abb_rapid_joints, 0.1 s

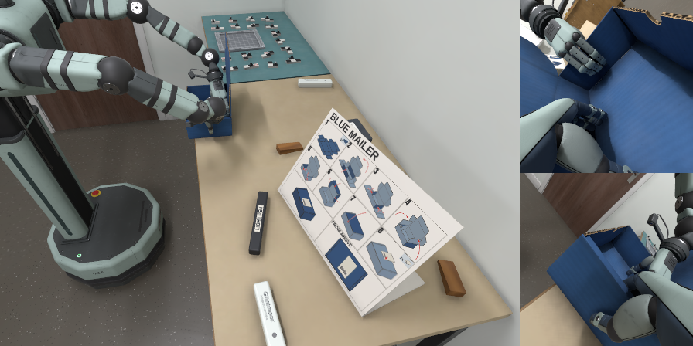R joints 91 11 17 45 -39 -51 -74, 575 -101 810, -1 9 -100, -8 99 9, 4, tips 13 33 103, 17 49 104, 4 49 103, -10 48 101. L joints 90 5 26 45 -15 -39 -74, 613 49 794, 2 -1 -100, -21 98 -1, 77, tips 14 3 105, 17 -87 105, 4 -86 105, -10 -87 102. Torso joints 719. Base. Camera 598 -1027 1511, 12 69 -71, 99 -16 1
T_ROB_R: MoveAbsJ [90.8,11.1,16.7,44.6,-39.3,-50.6,-73.6], vmax, fine, tool0;
T_ROB_R: g_MoveTo 3.6;
T_ROB_R: Set_thumb [13.3,33.0,103.4];
T_ROB_R: Set_index [17.4,49.4,104.2];
T_ROB_R: Set_middle [3.5,49.0,102.9];
T_ROB_R: Set_ring [-10.1,48.3,100.8];
T_ROB_L: MoveAbsJ [90.5,5.0,25.8,45.2,-14.9,-39.0,-74.4], vmax, fine, tool0;
T_ROB_L: g_MoveTo 77.3;
T_ROB_L: Set_thumb [13.5,3.4,104.5];
T_ROB_L: Set_index [17.3,-86.7,105.0];
T_ROB_L: Set_middle [3.5,-86.3,105.1];
T_ROB_L: Set_ring [-10.2,-87.1,101.9];
Set_torso [719.5];
Set_base [0.0,0.0,0.0];

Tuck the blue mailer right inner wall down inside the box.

T_ROB_R: MoveAbsJ [90.9,11.1,17.1,44.1,-39.3,-51.0,-73.4], vmax, fine, tool0;
T_ROB_R: g_MoveTo 0.0;
T_ROB_R: Set_thumb [17.1,64.3,85.0];
T_ROB_R: Set_index [16.7,33.0,97.0];
T_ROB_R: Set_middle [4.1,42.6,100.1];
T_ROB_R: Set_ring [-10.0,45.6,99.9];
T_ROB_L: MoveAbsJ [88.6,4.5,25.6,43.3,-14.4,-39.8,-74.5], vmax, fine, tool0;
T_ROB_L: Set_thumb [11.6,3.6,103.5];
T_ROB_L: Set_index [17.2,-86.7,105.1];
T_ROB_L: Set_middle [3.3,-85.5,106.4];
T_ROB_L: Set_ring [-11.2,-87.1,102.9];
Set_base [0.1,0.2,0.0];
